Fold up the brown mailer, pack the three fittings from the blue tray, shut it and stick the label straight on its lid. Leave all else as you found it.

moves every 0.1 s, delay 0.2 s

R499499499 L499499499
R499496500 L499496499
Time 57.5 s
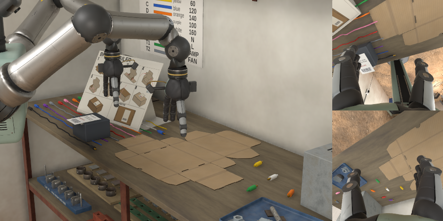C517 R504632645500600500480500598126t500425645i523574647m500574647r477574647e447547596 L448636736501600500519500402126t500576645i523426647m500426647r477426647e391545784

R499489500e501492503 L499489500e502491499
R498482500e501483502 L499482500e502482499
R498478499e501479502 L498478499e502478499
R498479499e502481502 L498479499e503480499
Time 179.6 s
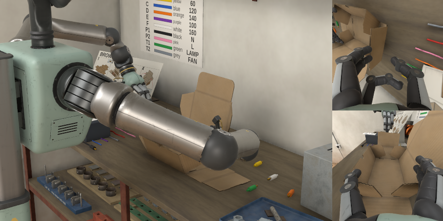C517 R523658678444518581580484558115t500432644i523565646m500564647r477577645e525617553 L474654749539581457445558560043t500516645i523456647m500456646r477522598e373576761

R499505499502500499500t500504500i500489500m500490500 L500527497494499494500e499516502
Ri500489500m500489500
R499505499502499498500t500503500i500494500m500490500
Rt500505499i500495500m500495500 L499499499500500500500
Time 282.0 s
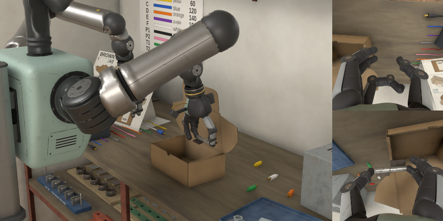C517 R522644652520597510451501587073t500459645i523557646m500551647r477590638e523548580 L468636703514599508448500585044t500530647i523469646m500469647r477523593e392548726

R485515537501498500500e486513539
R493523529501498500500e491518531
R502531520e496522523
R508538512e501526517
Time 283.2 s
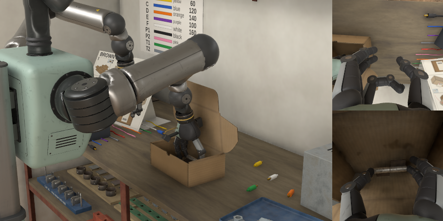C517 R519675678520597512447500585073t500459645i523557646m500551647r477590638e518570605 L468636703514599508448500585044t500530647i523469646m500469647r477523593e392548726

hold
Rm500481499
hold
Rt500506499m500491500
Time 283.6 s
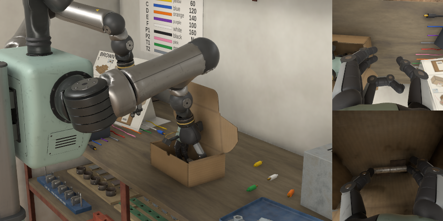C517 R519677678520597513447499585073t500459645i523557646m500551647r477590638e518571605 L468636703514599508448500585044t500530647i523469646m500469647r477523593e392548726

Rt500499500m500499500
Ri500501500m500501500
hold
Rt500499500i500502500m500501500
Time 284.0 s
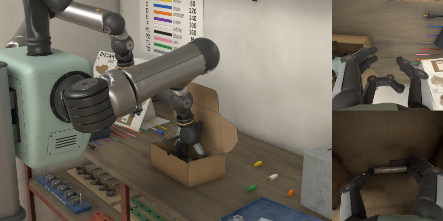C517 R519677678520597513447499585076t500458645i523557646m500552647r477590638e519571605 L468636703514599508448500585044t500530647i523469646m500469647r477523593e392548726

Ri500503500
Rt500494500i500507500m500505500r500499500
Rt500493500i500508500m500503500r500493504
Rt500489500m500505500r500493504
Ri500503500
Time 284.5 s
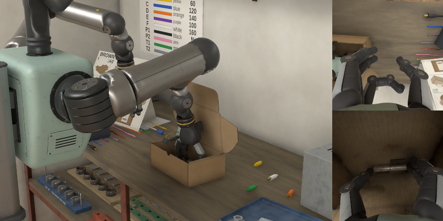C517 R519677678520597513447499585082t500455645i523561646m500555647r477589638e518571605 L468636703514599508448500585044t500530647i523469646m500469647r477523593e392548726

hold
hold
hold
hold
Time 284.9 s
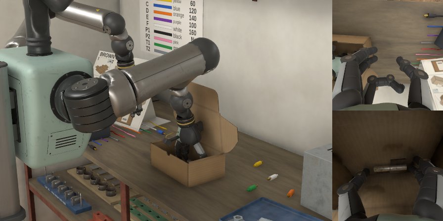C517 R519677678520597513448500585094t500446645i523565646m500559647r477584642e518571605 L468636703514599508448500585044t500530647i523469646m500469647r477523593e392548726

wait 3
R495481496t500501500i500497500m500499499r500488504
R490462493t500504500i500494500m500496499r500485504
R490453491t500504501i500490501m500492500r500484504e497470490
R491456488t500505500i500489500m500490500r500487501e498472488
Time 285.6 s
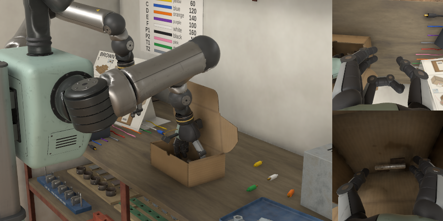C517 R517670677520597513447500585091t500448644i523562646m500557646r477574645e518566603 L468637703514599508448501585044t500530647i523469646m500469647r477523593e392548726

R496462482t500502500i500489500m500494500r500488500e502476482
R501469475499500501500i500489500m500495500r500489500e506480476
R508476464499500502500t500501500i500495500m500495500r500490500e512484467
R513482456499500502500t500503500i500495500r500489500e516488459
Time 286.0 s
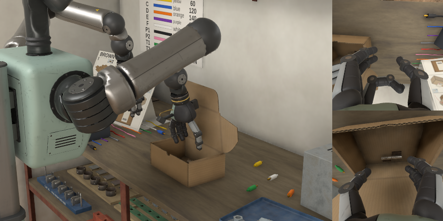C517 R515653670520597512447500585080t500451645i523549646m500548646r477558646e519555595 L468636703514599508448501585044t500530647i523469646m500469647r477523593e392548726

R519489448498500502500r500489500e517493453
R523494443498500503500t500503500i500494500m500495500r500496500e517498447
R524495441498500503500t500497500i500499500m500499500r500499500e515501443
R525496439497500503500t500499500r500497500e512503440
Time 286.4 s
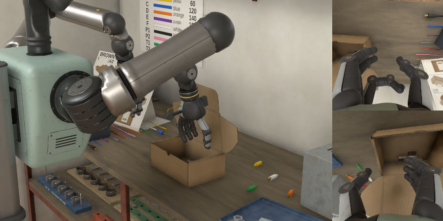C517 R523648648517598511447500585073t500453645i523544646m500544646r477547646e526551573 L468636703514599508448501585044t500530647i523469646m500469647r477523593e392548726

R525498439497498503500t500503500i500499500m500499500e507505441
R526499440497497503500t500515499i500493500m500493500r500491500e503507442
R526501442497495503500t500502500i500501500m500501500r500499500e500510445
R526502442497493503500t500499500i500502500e497512447
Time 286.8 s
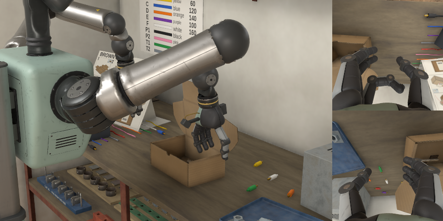C517 R534647622512599508445500584068t500455645i523542647m500541646r477543646e529553546 L468636703514599508448500585044t500530647i523469646m500469647r477523593e392548726

R527504442496491503500e495515452
R528505442496489503500e493517458
R529506442496488504500e491515461
R529506443496488503500e490514467
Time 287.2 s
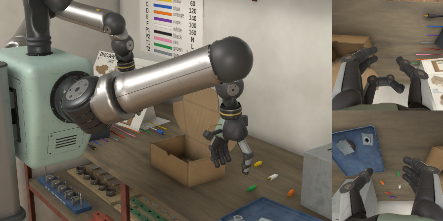C517 R546649597506600505434500575070t500455645i523543647m500543646r477544646e526559523 L468636703514599508448500585044t500530647i523469646m500469647r477523593e392548726

R529507443496488503500e491514472
R526506447496489503500
R515503468497493501500
R504500489
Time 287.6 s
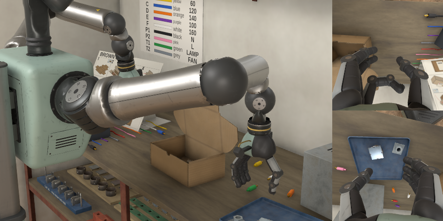C517 R556652575501600502423499564071t500455645i523543647m500544646r477544646e523565512 L468636703514599508448500585044t500530647i523469646m500469647r477523593e392548726

hold
hold
R499499501
R499500500500500500500
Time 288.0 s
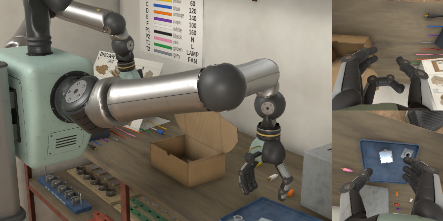C517 R559652570500600500421500561071t500455645i523543647m500544646r477544646e521567508 L468636703514599508448500585044t500530647i523469646m500469647r477523593e392548726

R499509499500499500500
R499527498500498500500
R499536498500498500500
R499533498
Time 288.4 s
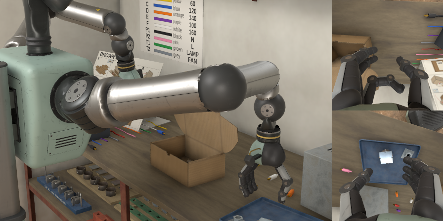C517 R559658569500600500420500560071t500455645i523543647m500544646r477544646e522568509 L468636703514599508448500585044t500530647i523469646m500469647r477523593e392548726

R499525499
R499519499501499499500
R499515500e503511502
R498514500500500500500e504514503
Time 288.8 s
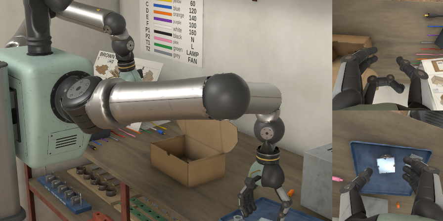C517 R559670569500600500419500558071t500455645i523543647m500544646r477544646e524573509 L469636703514599508448500585044t500530647i523469646m500469647r477523593e392548726

R498511499e503511502
R499505500
R499500500
hold
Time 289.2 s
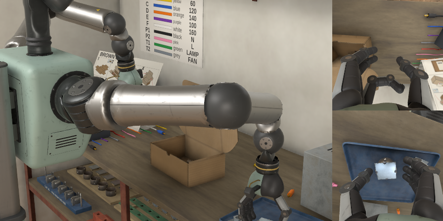C517 R559675569500600500419500558071t500455645i523543647m500544646r477544646e524577510 L469636703514599508448500585044t500530647i523469646m500469647r477523593e392548726

hold
Rt500503500i500496500m500496500r500496500
Rt500505500i500495500m500495500r500495500
Ri500495500m500495500r500495500
Rt500505500i500495500m500495500r500495500
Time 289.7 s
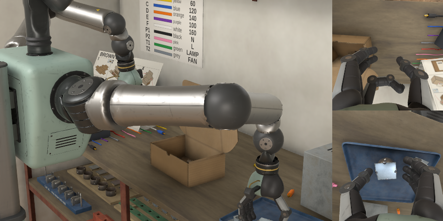C517 R559675569500600500419500558068t500456645i523542647m500542646r477542646e524577509 L468636703514599508448500585044t500530647i523469646m500469647r477523593e392548726

Rt500505500i500495500m500495500r500495500
Rt500505500i500495500m500495500r500495500
Rt500505500i500495500m500495500r500495500
Rt500505500i500495500m500495500r500495500
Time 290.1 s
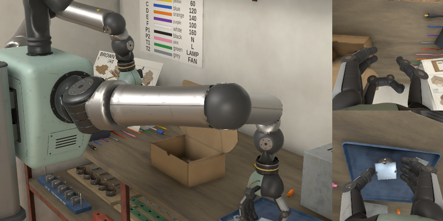C517 R559675569500600500419500558057t500461645i523536647m500536646r477536646e524577509 L469636703514599508448500585044t500530647i523469646m500469647r477523593e392548726

Rt500505500i500495500m500495500r500495500
Rt500505500i500495500m500495500r500495500
Rt500505500i500495500m500495500r500495500
Rt500500499i500495500m500501500r500496500
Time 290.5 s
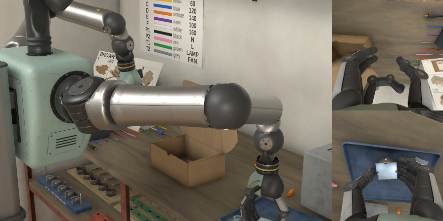C517 R559675569500600500419500558047t500466645i523530647m500531646r477531646e524577509 L469636703514599508448500585044t500530647i523469646m500469647r477523593e392548726

Rt500499500i500495500r500496500
Rt500501500i500499500m500499500r500501500
Rt500508499i500499500m500496500r500499500
Rt500514497i500496499m500493499r500496499
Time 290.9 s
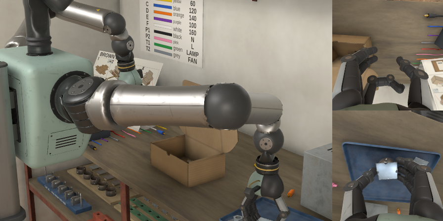C517 R559675569500600500419500558048t500466645i523526647m500531647r477527646e524577509 L469636703514599508448500585044t500530647i523469646m500469647r477523593e392548726

Rt500517495i500493498m500491498r500493498
Rt500515496r500492498
Rt500515496i500492498m500489498r500492498
hold
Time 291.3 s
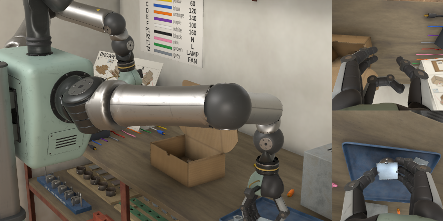C517 R559675569500600500419500558044t500469645i523525647m500531647r477527646e524577509 L469636703514599508448500585044t500530647i523469646m500469647r477523593e392548726

Ri500493498
hold
hold
R499490500
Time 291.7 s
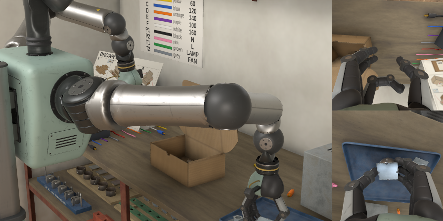C517 R559675569500600500419500558043t500469644i523524646m500531647r477525646e524577509 L469636703514599508448500585044t500530647i523469646m500469647r477523593e392548726

R499481501
R497476503i500495499m500488498r500495499
R495473505
R494468511
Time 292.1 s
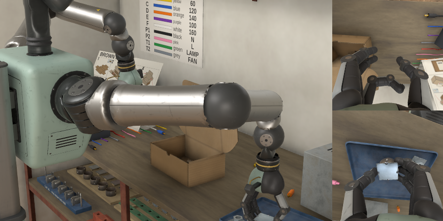C517 R559670569500600500419500559043t500469644i523524646m500531647r477524646e524576508 L469636703514599508448500585044t500530647i523469646m500469647r477523593e392548726

R492465515
R491462518e502481511
R490464518e502477515
R493476512e501483511
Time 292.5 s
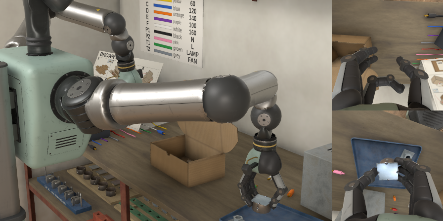C517 R557658573500600500419500558043t500469644i523524646m500531647r477524646e524572510 L469636703514599508448500585044t500530647i523469646m500469647r477523593e392548726

hold
R499499499
hold
hold
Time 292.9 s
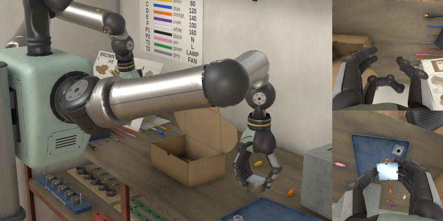C517 R555649578500600500419500559043t500469644i523524646m500531647r477524646e524566513 L468636703514599508448500585044t500530647i523469646m500469647r477523593e392548726

hold
R485496524502502501500e504487516
R472494547503505501500e508480530
R467493556503506501500e510482537
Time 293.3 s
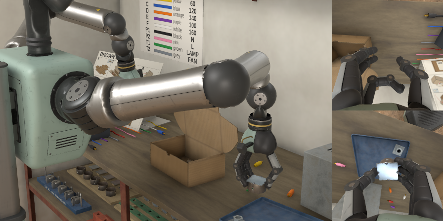C517 R555649579500600500419500559043t500469644i523524646m500531647r477524646e524564515 L469636703514599508448500585044t500530647i523469646m500469647r477523593e392548726

R466495555503507502500e510489538
R466494555503507502500e509490540
R466494554504506502500e507490542
R467494554504506502500e505491542
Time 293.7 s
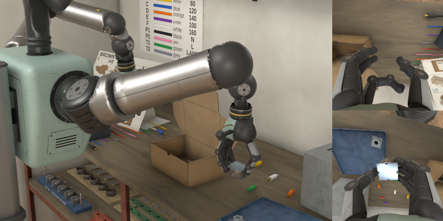C517 R541647603498600504425496566043t500469644i523524646m500531647r477524646e529557531 L468637703514599508448500585044t500530647i523469646m500469647r477523593e392548726

R467494554504507502500e504494544
R467494554504506502500e502496545
R467493554504506502500e499496546
R468494553504506502500e497498546
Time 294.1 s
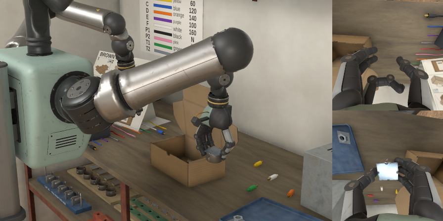C517 R527644627496599509432491573043t500469644i523524646m500531647r477524646e530554550 L468636703514599508448500585044t500530647i523469646m500469647r477523593e392548726

R467494554504506502500e495499547
R468494553504507502500e492501548
R468495552504506502500e489502547
R472500547504505501500e488505544
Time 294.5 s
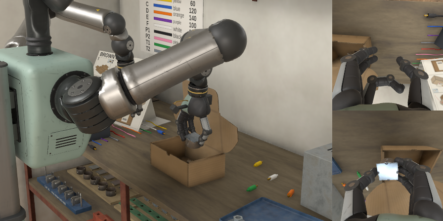C517 R513642651494599514439485578043t500469644i523524646m500531647r477524646e528553571 L468636703514599508448500585044t500530647i523469646m500469647r477523593e392548726

R476507541503505501500e489509539
R482517532503504501500e492514533
R489527524
R496536516501501500500
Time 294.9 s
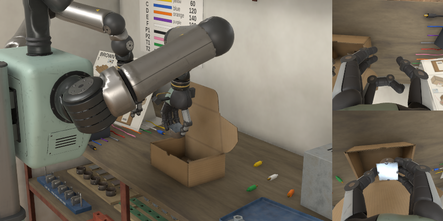C517 R502644671494598519446481582043t500469644i523524646m500531647r477524646e523556588 L468637703514599508448500585044t500530647i523469646m500469647r477523593e392548726

R500540509501501500500
R501538506
R501532505
R500525503e498515510
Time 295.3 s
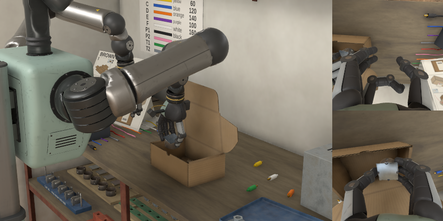C517 R500660678494598520448480583043t500469644i523524646m500531647r477524646e523567596 L468637703514599508448500585044t500530647i523469646m500469647r477523593e392548726

R500519503e498509507
R499516503m500488497r500497499
R500513503
R500506501
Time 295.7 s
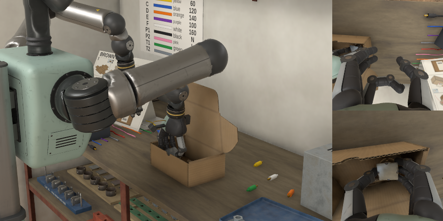C517 R501671681494598520448480583043t500469644i523524646m500531647r477524646e523572600 L468636703514599508448500585044t500530647i523469646m500469647r477523593e392548726

hold
hold
hold
hold
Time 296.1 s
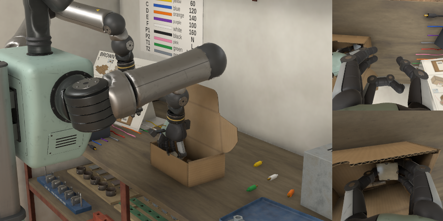C517 R501674682494598520448479583043t500469644i523524646m500531646r477524646e523573600 L468636703514599508448500585044t500530647i523469646m500469647r477523593e392548726

R500499498
R501499498
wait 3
Rt500507499i500497499m500494499r500499500
Rt500499500i500499500m500499500r500499500
Ri500501500m500501500r500501500
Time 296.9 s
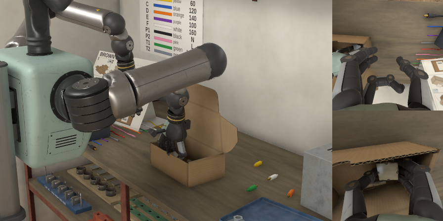C517 R501674681494598520448479583043t500469644i523524646m500531646r477524646e523573600 L468636703514599508448500585044t500530647i523469646m500469647r477523593e392548726

hold
Rt500500499i500502500m500501500r500502500
Rt500499500i500502500m500501500r500502500
Rt500495500i500505500m500505500r500506500
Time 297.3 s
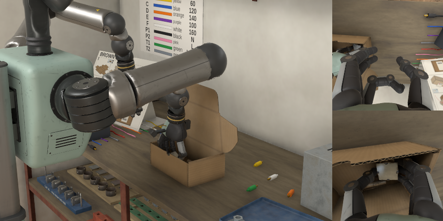C517 R501674681494598520448479583047t500467645i523525646m500532646r477525646e523573600 L468636703514599508448500585044t500530647i523469646m500469647r477523593e392548726

Rt500494500i500509500m500507500r500509500
Rt500495500i500509500m500508500
Rt500498500i500506500m500508500r500505500
Rt500500501
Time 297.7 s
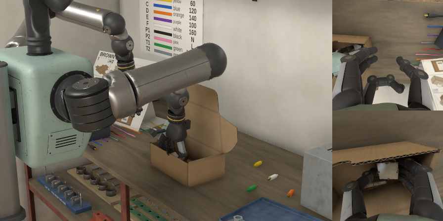C517 R501674681494598520448479583054t500463645i523531646m500536646r477532646e523573600 L468636703514599508448500585044t500530647i523469646m500469647r477523593e392548726

Rt500501500
hold
hold
R500496498m500503500
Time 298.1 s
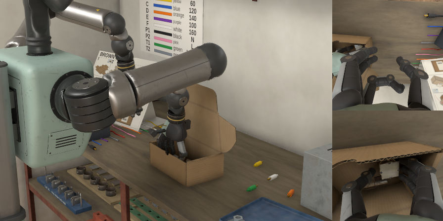C517 R501674681494598520448479583060t500462645i523535646m500540646r477535646e523573600 L468636703514599508448500585044t500530647i523469646m500469647r477523593e392548726

R499480494t500503500i500496500m500497500r500497500
R499462490t500505500i500495500m500492500r500496500
R500454487500501500500m500488500r500496500
R502456484499502500500t500505500i500495500m500490500r500496500e501474484
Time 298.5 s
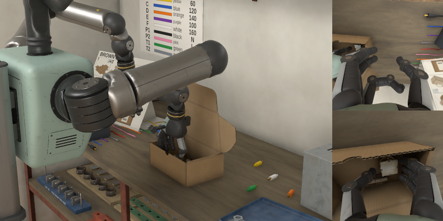C517 R501665680494598521448479583056t500465645i523533646m500538646r477533646e524568597 L468637703514599508448501585044t500530647i523469646m500469647r477523593e392548726

R506463479498506500500t500504500i500497500m500496500r500496500e502477481
R510470472497512500500t500501500i500499500m500501500r500500501e504482478
R515480463495518500500t500505499i500498500m500498500r500498500e507488475
R519488457494523500500t500501500i500499500m500499500r500499500e508492473
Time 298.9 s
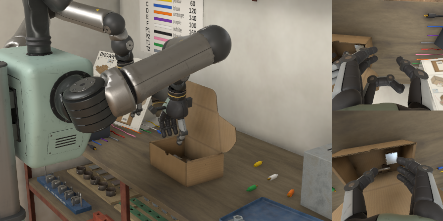C517 R503649671496598519457481588044t500469645i523529646m500531646r477529646e525558588 L468637703514599508448501585044t500530647i523469646m500469647r477523593e392548726

R524495451493528499500t500502500m500499500e509495470
R527500447492530499500t500506499i500496500m500497500r500496500e505490470
R527501446493531499500t500500501i500501500m500498500r500499500e503489470
R526503446494532500500i500501500e502489467
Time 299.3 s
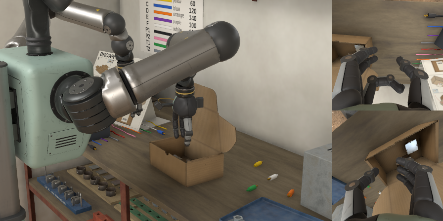C517 R513647650503600509494491599040t500472644i523527646m500529646r477528646e528554574 L468636703514599508448500585044t500530647i523469646m500469647r477523593e392548726

R525505446495533500500e503494465
R525506447496533501500t500498500r500501500e505502463
R523507448498532501500
R522508448499532501500
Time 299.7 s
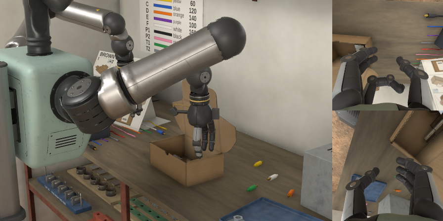C517 R524649627504600500542498591039t500471645i523528647m500528646r477527646e529552557 L468636703514599508448501585044t500530647i523469646m500469647r477523593e392548726

R521510448500533501500
R521511449500533501500e499516453
R520510450500532501500e496517453
R520510450501532500500e493520453
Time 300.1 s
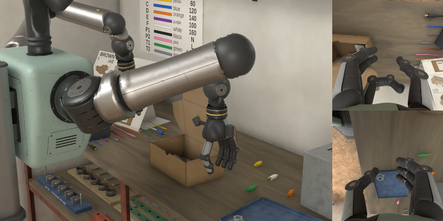C517 R534653605502600499580499559040t500470645i523528647m500528646r477528646e530559535 L468636703514599508448500585044t500530647i523469646m500469647r477523593e392548726

R520511449501533500500e489520453
R518509453501530501500
R510505472500518501500
R503501491
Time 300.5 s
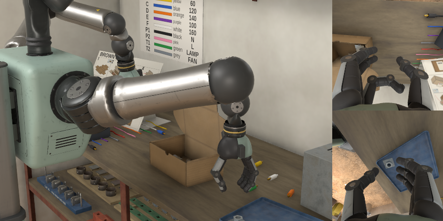C517 R542658583500600500599500516040t500470645i523528647m500528646r477528646e525568514 L468636703514599508448500585044t500530647i523469646m500469647r477523593e392549726

R500499501499501499500
hold
R498499500
R498501499
